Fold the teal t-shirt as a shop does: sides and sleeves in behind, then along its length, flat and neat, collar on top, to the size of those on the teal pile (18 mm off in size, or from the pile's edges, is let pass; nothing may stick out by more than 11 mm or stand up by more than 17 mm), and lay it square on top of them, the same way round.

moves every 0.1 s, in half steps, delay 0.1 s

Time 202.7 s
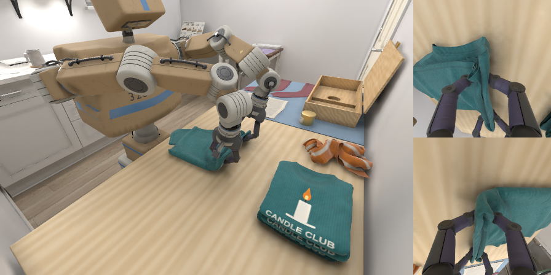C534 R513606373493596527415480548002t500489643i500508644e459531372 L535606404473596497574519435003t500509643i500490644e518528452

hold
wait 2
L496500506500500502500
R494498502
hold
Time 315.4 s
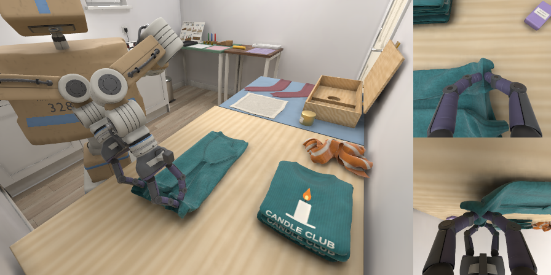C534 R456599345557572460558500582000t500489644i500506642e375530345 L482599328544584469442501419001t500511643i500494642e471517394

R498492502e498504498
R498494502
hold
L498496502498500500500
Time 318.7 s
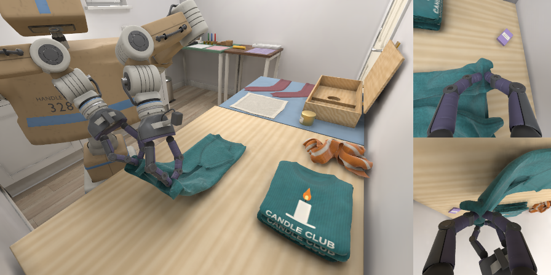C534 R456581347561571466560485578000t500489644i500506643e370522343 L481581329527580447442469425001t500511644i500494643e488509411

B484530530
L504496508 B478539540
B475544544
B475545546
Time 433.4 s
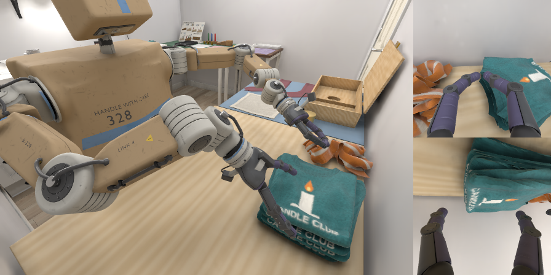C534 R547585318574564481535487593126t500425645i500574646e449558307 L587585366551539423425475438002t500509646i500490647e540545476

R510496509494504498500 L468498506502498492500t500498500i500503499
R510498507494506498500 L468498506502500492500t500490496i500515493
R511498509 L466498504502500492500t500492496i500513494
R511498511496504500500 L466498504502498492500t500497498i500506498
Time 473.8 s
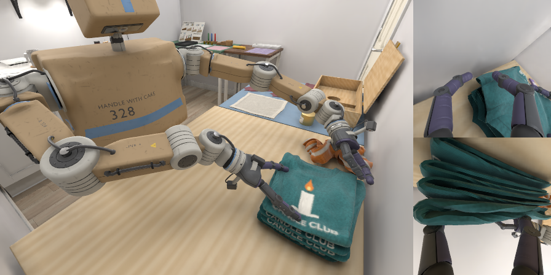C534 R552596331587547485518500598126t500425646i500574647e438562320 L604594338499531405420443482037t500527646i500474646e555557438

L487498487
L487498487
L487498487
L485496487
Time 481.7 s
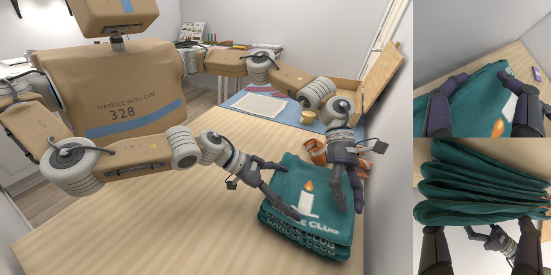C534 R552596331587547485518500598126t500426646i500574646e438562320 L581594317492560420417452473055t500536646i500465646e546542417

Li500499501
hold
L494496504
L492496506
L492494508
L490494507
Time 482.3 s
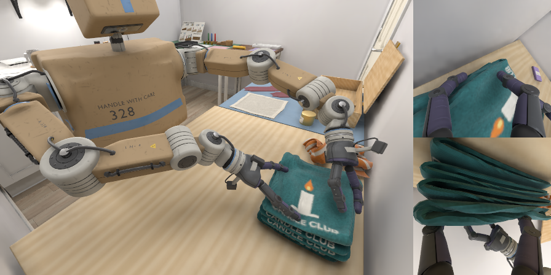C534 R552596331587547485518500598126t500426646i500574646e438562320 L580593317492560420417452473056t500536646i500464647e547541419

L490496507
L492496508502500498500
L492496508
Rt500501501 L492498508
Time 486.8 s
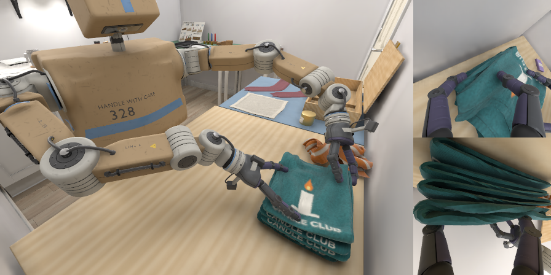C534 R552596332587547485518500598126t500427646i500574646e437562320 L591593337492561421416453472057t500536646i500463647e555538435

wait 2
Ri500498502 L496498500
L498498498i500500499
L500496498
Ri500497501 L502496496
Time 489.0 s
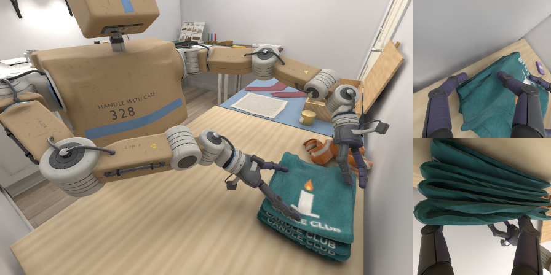C534 R552596332587547485518500598126t500426646i500574647e437562320 L595592334492560420416452473056t500536646i500464646e552541428

L500470508
Rt500502501 L500468508
L500468508
L497474510
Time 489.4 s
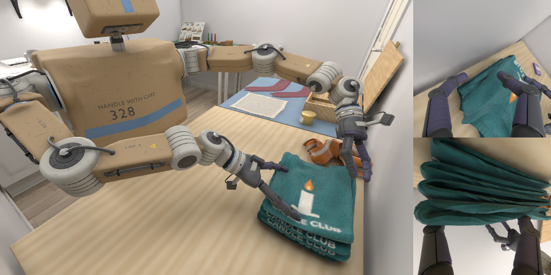C534 R552596332587547485518500598126t500427647i500574647e437562320 L596586336492560421416452473056t500536646i500464646e552538429

Ri500497500 L497474512
Rt500500499 L493476518
L488478525
Rt500499500 L484482531
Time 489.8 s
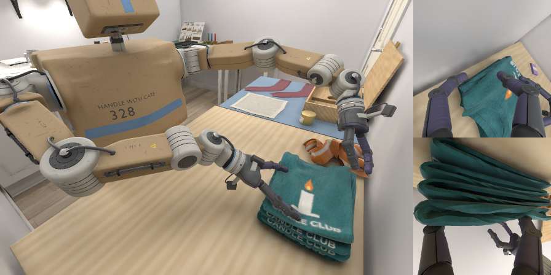C534 R552596332587547485518500598126t500427646i500574646e437562320 L596582339492560421416452473056t500536646i500464646e554534434

L480484533
Rt500500501 L478490531
Rt500501500 L478494529
Ri500498502 L476498531
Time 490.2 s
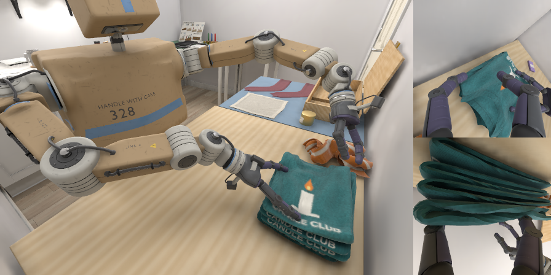C534 R552596332587547485518500598126t500426647i500574646e437562320 L592580345492560420416453473056t500536646i500464646e556530444

L476496529
Rt500499500 L478498525e504504526
L483498517e503506516
L487498509e502506504
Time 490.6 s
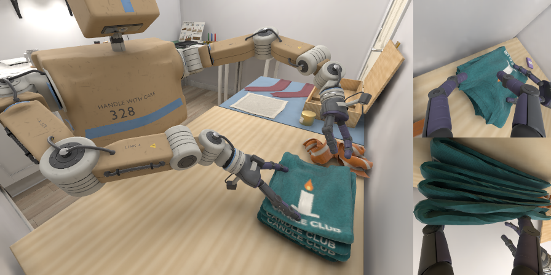C534 R552596332587547485518500598126t500426646i500574647e437562320 L589580350492560420416453473056t500536646i500464646e556529452

L494496504
hold
Rt500500499
Rt500499499
hold
L498496500t500502500i500498500
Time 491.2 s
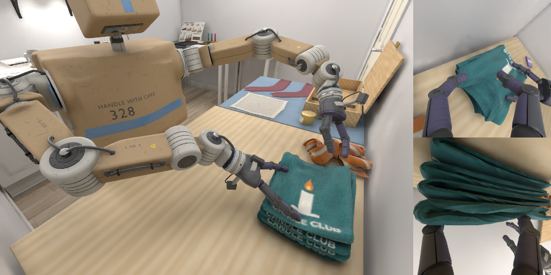C534 R552596332587547485518500598126t500425646i500574647e437562320 L588580351492560421416452473056t500536646i500464646e557529452

Ri500498500 L500496498
L504498492500502498500
L509498487500504496500
Rt500501500 L513500485498508494500
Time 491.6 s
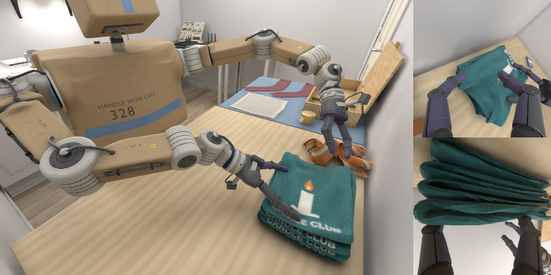C534 R552596332587547485518500598126t500425646i500574646e437562320 L590580349491560421415453474059t500538646i500462646e556529449

L513500483497512490500
Rt500501501 L513502485497514488500
L511502485497516486500
Rt500501501 L511504485497516488500
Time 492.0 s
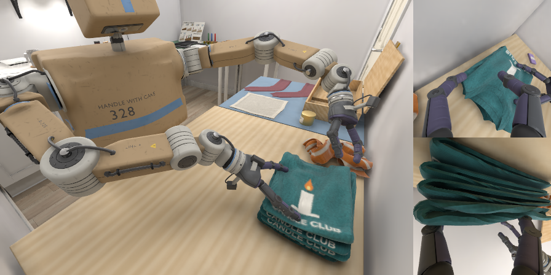C534 R552596332587547485518500598126t500426646i500574646e437562320 L593581346488560421410460484059t500538646i500462646e556532442

L509506487497514488500
L507506490497514488500
L504506492497514486500
Ri500497502 L502506494497514488500
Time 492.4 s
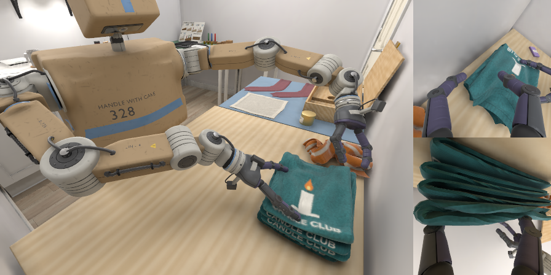C534 R552596332587547484518500598126t500426647i500574646e437562320 L596583343484559421405468495059t500538646i500462646e554536434

Rt500500499 L498508498497514488500
Rt500499499 L496510500497514488500
L496510500497514490500
L494512500496510492500
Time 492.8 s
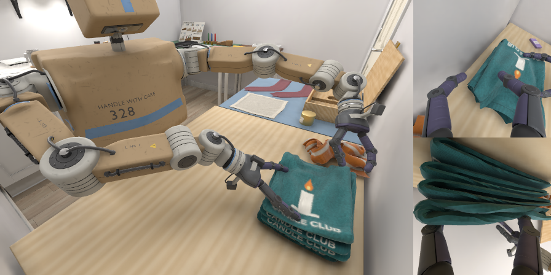C534 R552596332587547485518500598126t500426646i500574647e437562320 L597586342481559421403476505059t500538646i500462646e552542428

L492514500
Rt500501501 L492516502500502498500
L490518501
L490520501500500500500
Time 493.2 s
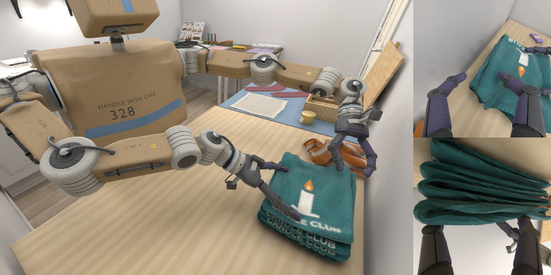C534 R552596332587547485518500598126t500426646i500574647e437562320 L597590342480559422403478508059t500538646i500462646e550548424

Ri500498500 L490516503
L490512503
L490508503
L490504501
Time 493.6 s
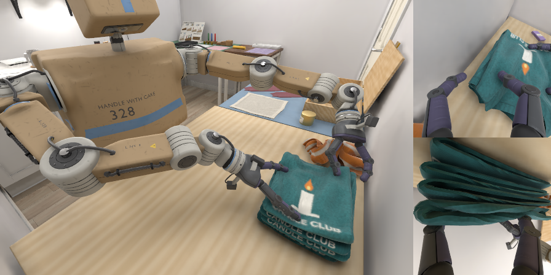C534 R552596332587547485518500598126t500426647i500574646e437562320 L596594341480559421403477508059t500538646i500462646e550550424

hold
Rt500500499 L492496504
Rt500499499
hold
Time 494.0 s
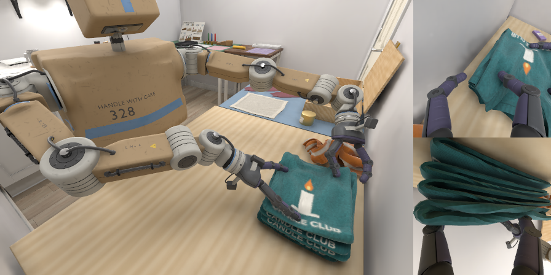C534 R552596332587547485518500598126t500426646i500574646e437562320 L596594341480559421403477508059t500538646i500462646e550551423

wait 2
Rt500501500
Rt500501501
Rt500501501
Rt500502501i500497501
Lt500497500i500503500
L492496504500498502500t500493499i500509499
Lt500496500i500505500
Ri500498502 L490496503500496502500t500490498i500514498e508500508
L490496503500496504500t500498500i500502500e507498510
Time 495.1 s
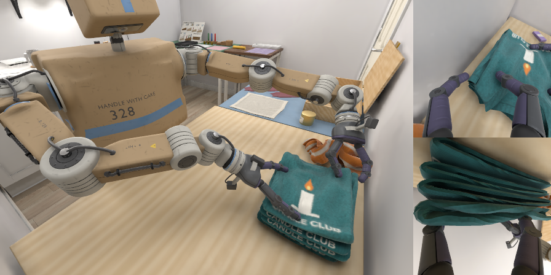C534 R552596331587547485518500598126t500427647i500574646e437562320 L597594341480558421403476507048t500533646i500469646e550551424

Ri500497502 Lt500495499i500506499e504502502
L492498504500498504500t500498500i500502500
L494494502t500500501i500500501
L492496502502496502500t500503501i500496501e498502498
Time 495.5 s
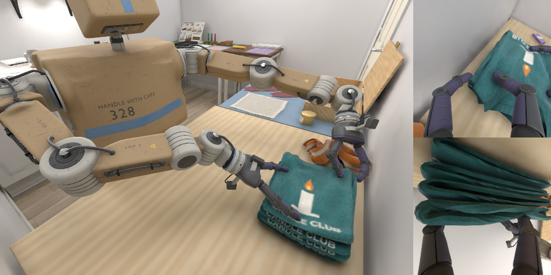C534 R552596331587547485518500598126t500427647i500574647e437562320 L597594341480558421404474505036t500527645i500475645e550551424

L490496503502496504500i500495501e504496506
Ri500497500 Lt500501500i500498500e504498504
L492496502500498502500t500499500
L494494502500496502500t500496499i500505499
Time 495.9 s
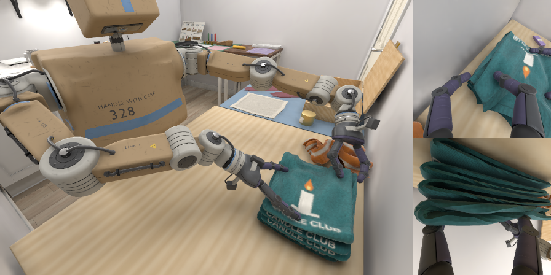C534 R552596332587547485518500598126t500427647i500574647e437562320 L596594341481558421404471503043t500530646i500471646e551550425

L492496502500496504500t500488497i500517496
Lt500479493i500530489
L490498503500498502500t500477491i500533485
L492496504500498502500t500485495i500520492
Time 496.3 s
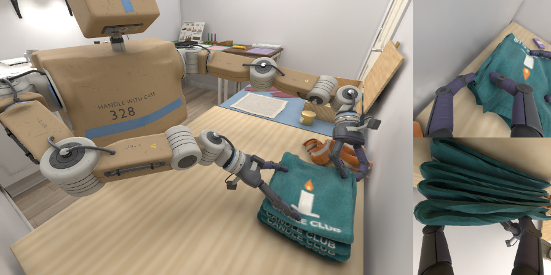C534 R552596332587547485518500598126t500427647i500574646e437562320 L597594341481557420405469500005t500513641i500492640e551550425

L494494504500496504500t500494500i500506500
Lt500498501i500501502
Lt500499501i500499502
Ri500497502 Lt500499501i500498502
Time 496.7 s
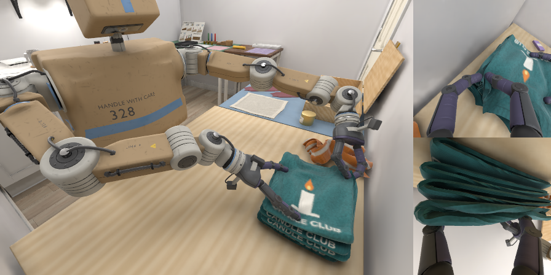C534 R552596332587547484518500598126t500427647i500574646e437562320 L597594341481557420406467499005t500513644i500492643e551550425

Lt500500501i500497502
Lt500501501i500497502
Lt500501501
Lt500501501i500498501
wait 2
Ri500497501 L492496504t500498500i500502500
L492496504500498500500
L492496502502496500500
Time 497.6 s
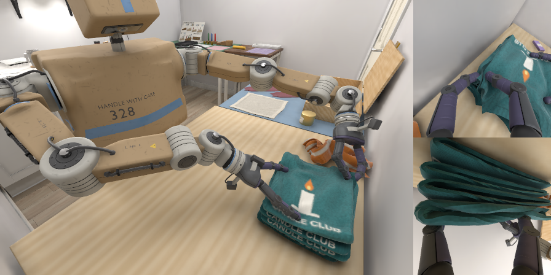C534 R552596332587547485518500598126t500427647i500574647e437562320 L597594340482557420406467498008t500513645i500489645e551550425

L494494500502494498500
L494496496502492498500i500500501
L496496496502490498500i500499501
L498496498502490498500
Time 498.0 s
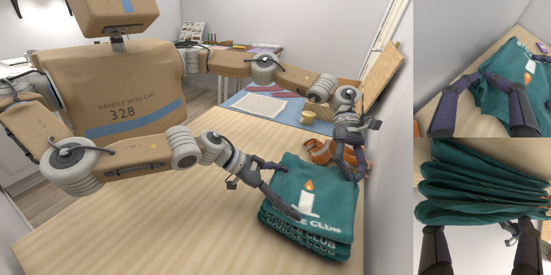C534 R552596332587547485518500598126t500427647i500574647e437562320 L597594339486558420406468493007t500513645i500489646e553546429

L498494498502492498500
L498496496502492498500
L496496496502492498500
L496496498
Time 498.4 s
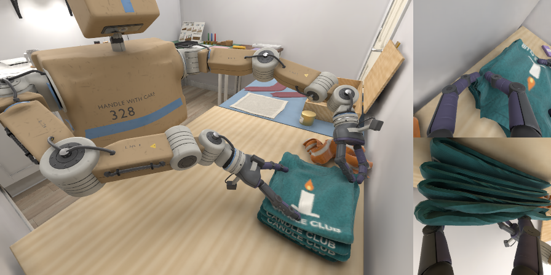C534 R552596332587547485518500598126t500427647i500574647e437562320 L598594338492560420406469487007t500512645i500489646e553543430

Ri500497500 L496494500500496500500
L496496500
Li500499500
hold
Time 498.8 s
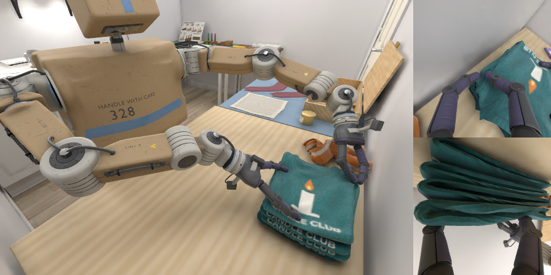C534 R552596332587547484518500598126t500427647i500574646e437562320 L598594338493560420406469485008t500512645i500488646e553542430

hold
Rt500500501i500498502 Lt500501500
Rt500500501
Rt500501500i500497502
Rt500500499 L494496504
Rt500499499
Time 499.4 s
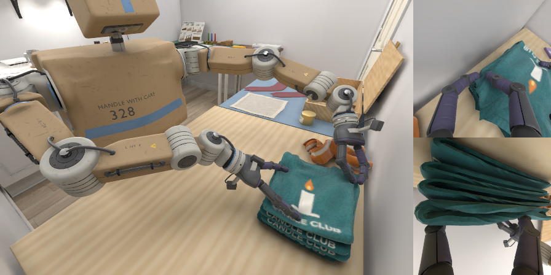C534 R552596332587547485518500598126t500427647i500574647e437562320 L598594338493560420406469485009t500513645i500488646e553542431

L494496502
Rt500499499
Rt500499500
hold
L496496504i500499500
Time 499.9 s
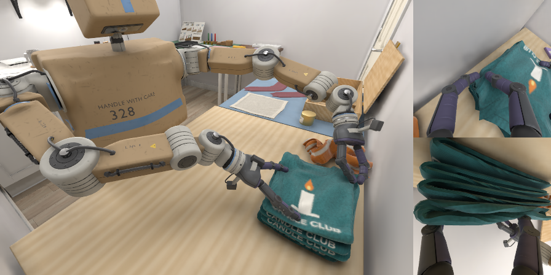C534 R552596332587547485518500598126t500425646i500574647e437562320 L598594338493560420406469485009t500513645i500488646e553542431

Rt500501500 L498496504t500503501i500497501
L500498504t500507501i500493501
L500498502t500504500i500495500
L500496502t500506500i500493500
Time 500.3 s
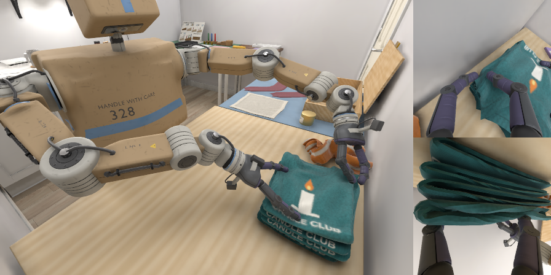C534 R552596332587547485518500598126t500426646i500574647e437562320 L599594338493560420406469485019t500518646i500483647e553543430

L498494502
L496492502
L494490502502498500500
L494484504502498502500
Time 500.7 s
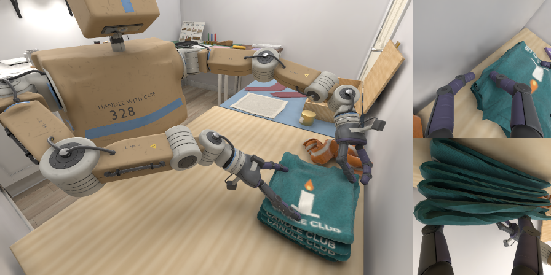C534 R552596332587547485518500598126t500426646i500574647e437562320 L600594338493560420406469485028t500522646i500478647e553543429

Ri500497500 L494480504500496504500t500503500i500497500
L494478504500496506500
Rt500501501 L492476504502496506500t500503500i500497500
Ri500498501 L490474503502494508500t500503500i500497500
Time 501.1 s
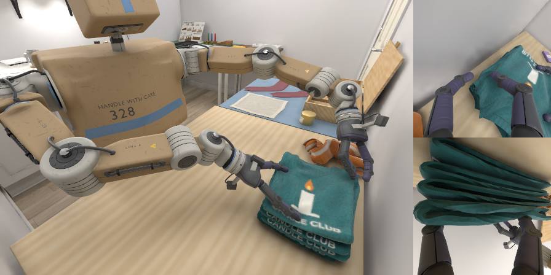C534 R552596332587547485518500598126t500426646i500574646e437562320 L599590338493560420408465482033t500525646i500476647e553540430

R496498500t500502501 L488474505502494508500t500503500i500497500
L485476509502494508500t500504500i500496500
Rt500501500 L479476511501494510500
R496500500 L475478513501494510500t500504500i500496500
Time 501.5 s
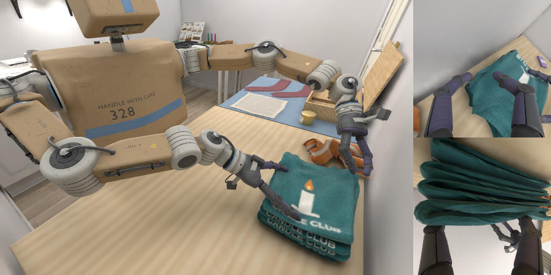C534 R552596332587547484518500598126t500427647i500574646e437562320 L597586340493560420411459477041t500529646i500472647e554535434

Rt500499500 L471480514502494508500
Ri500497502 L471484514502494508500t500504500i500495500
L473486514502496508500i500497500
L479490511502496506500t500504500i500495500
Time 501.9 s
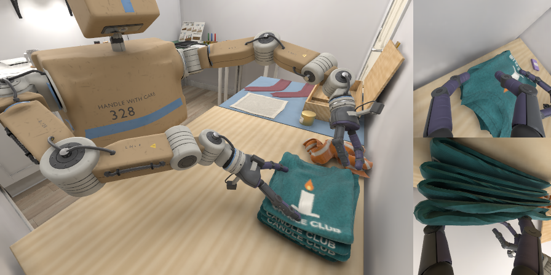C534 R552596332587547485518500598126t500426647i500574647e437562320 L592583342492561421415454473050t500534646i500467647e555530441

Rt500500499 L484492507
Rt500499499 L490494503
hold
L496496502
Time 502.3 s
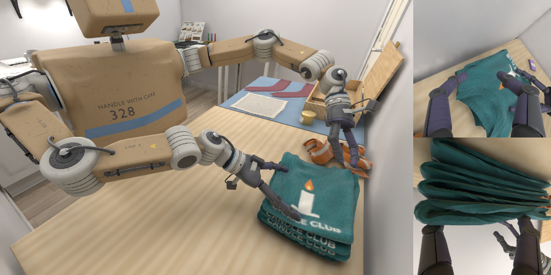C534 R552596332587547485518499598126t500426646i500574647e437562320 L591582343492561421416453472056t500536646i500464647e555529443

Ri500498501
hold
Ri500498500 L490498497500500502500
Rt500501500 L485498491
L479498485
L475500482
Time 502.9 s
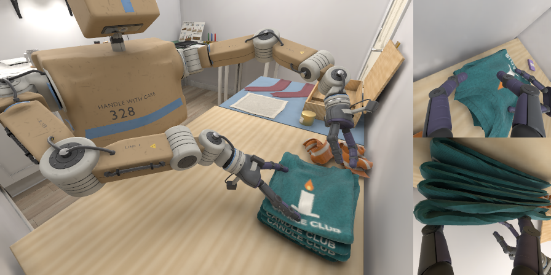C534 R552596332587547485518500598126t500426646i500574646e437562320 L589582342492561421417452472056t500536646i500464647e555529442

L475502484
Rt500501501 L477502489
L479502489
L483502491
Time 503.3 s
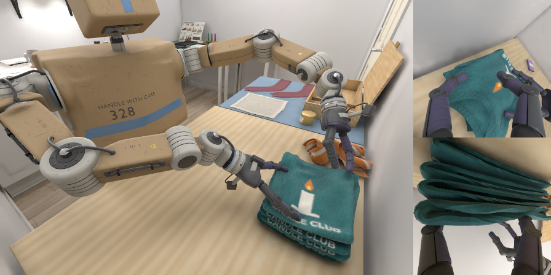C534 R552596332587547485518500598126t500427646i500574646e437562320 L585583339492561421417452472056t500536646i500464647e555529441

L484504493
Ri500497501 L486506495
L490506495
L492504498
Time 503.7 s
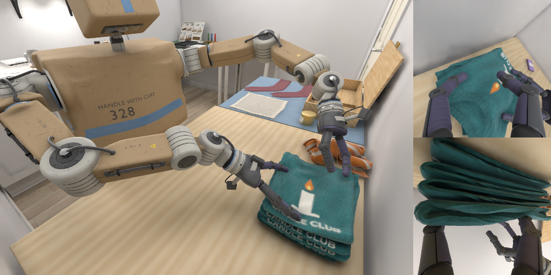C534 R552596332587547484518500598126t500427647i500574646e437562320 L582585337492561421417452472056t500536646i500464647e555530441

hold
Ri500497502 L496498502
hold
hold
hold
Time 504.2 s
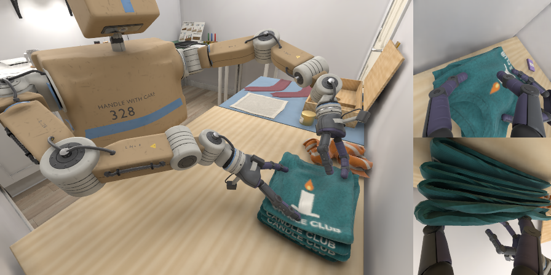C534 R552596332587547485518500598126t500427647i500574647e437562320 L582586337492561421417452472056t500536646i500464647e555530441

hold
Rt500499500 L498498500
hold
L498496500
L498496500
Rt500500499
Ri500498500
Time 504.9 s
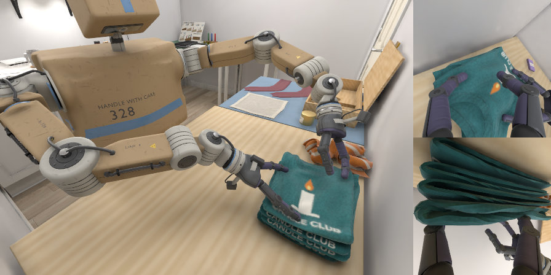C534 R552596332587547485518500598126t500426647i500574647e437562320 L582586337492561421417452472056t500536646i500464647e555530440

Rt500499499
L496500502
L496504502
L496506500
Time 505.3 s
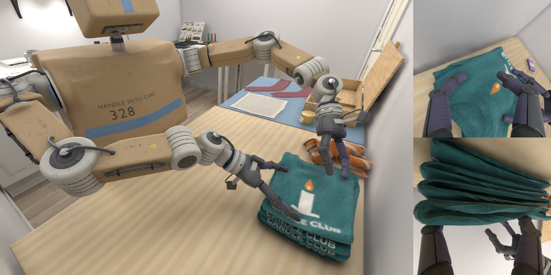C534 R552596332587547485518500598126t500425646i500574646e437562320 L582586337492561421417452472056t500536646i500464647e555530440

Rt500501500 L498506500
Rt500501501 L496506500
Rt500501501 L496506502
Rt500501501 L496506502
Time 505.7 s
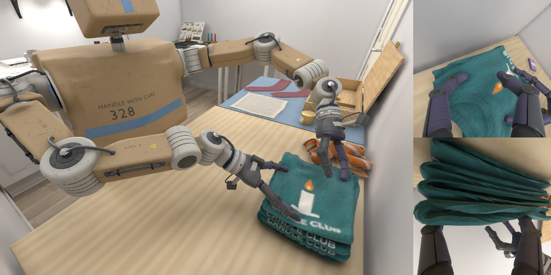C534 R552596332587547485518500598126t500426646i500574646e437562320 L582589337492561421417452472056t500536646i500464647e555532440

L496506502
Ri500498501 L496504500498502500500
L498502500
Ri500497502 L498500502500500500500
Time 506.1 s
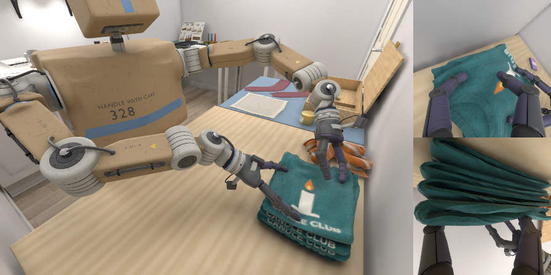C534 R552596331587547484518500598126t500427647i500574646e437562320 L582590337491560421416452473056t500536646i500464647e555533440

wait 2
Rt500500499
Rt500499499
L496498500
L496500500i500500499
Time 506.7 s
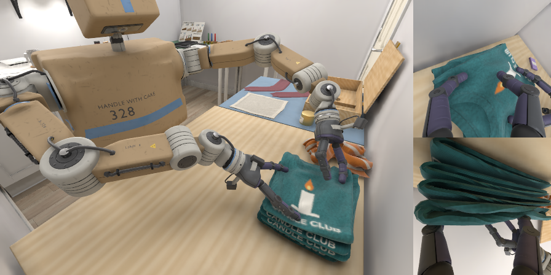C534 R552596332587547485518500598126t500426646i500574647e437562320 L582590337491560421416452473056t500536646i500464647e555533440

Rt500500501
Rt500501501
L496498502i500499500
Ri500498500 L496500502
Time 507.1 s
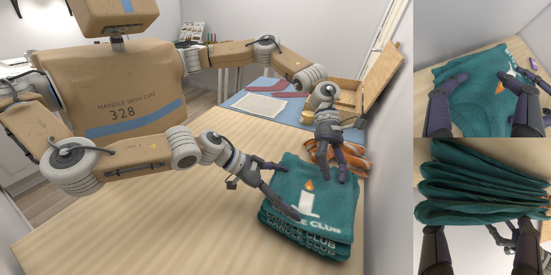C534 R552596332587547485518500598126t500426647i500574647e437562320 L582591337491560421416452473055t500536646i500465646e555533440

hold
Li500498501
hold
Rt500500499 L496500500
Rt500499499
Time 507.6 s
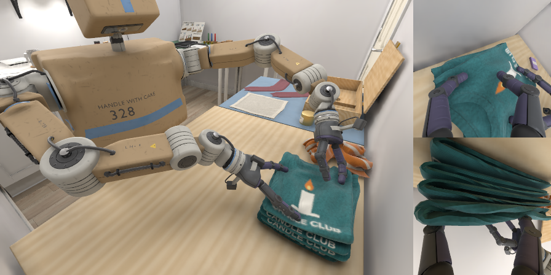C534 R552596332587547485518500598126t500427646i500574646e437562320 L582591337491560421416452473055t500536646i500465647e555533440

L498498502
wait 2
Rt500501501 L496498500
Li500497501
Rt500502501
Li500497500
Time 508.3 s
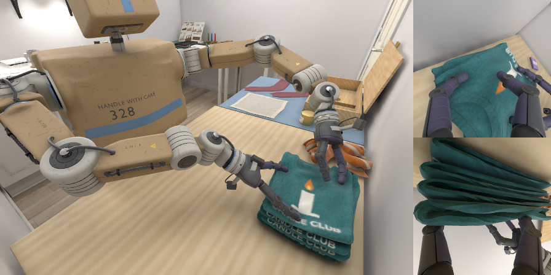C534 R552596332587547485518500598126t500427647i500574646e437562320 L582591337491560421416452473055t500536646i500465647e555533440

Rt500501500i500497501 Li500496500
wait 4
Ri500498502
L496498500
R496500498 Li500496500
R496500498i500497501 L494498498
R494500496t500501501 L494498496
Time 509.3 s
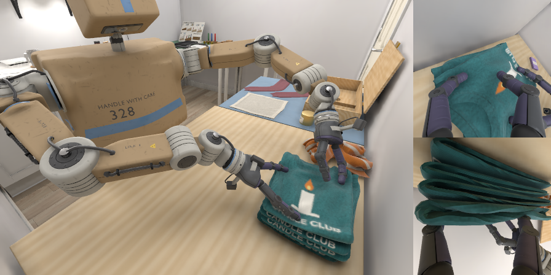C534 R552596331587547485518500598126t500427646i500575647e437562320 L582591337491560421416452473056t500536646i500464646e555533440

L494498496
R494500496 L492498496i500497501
R492500496i500496501 L492498496
R492500494 L492498494i500498501
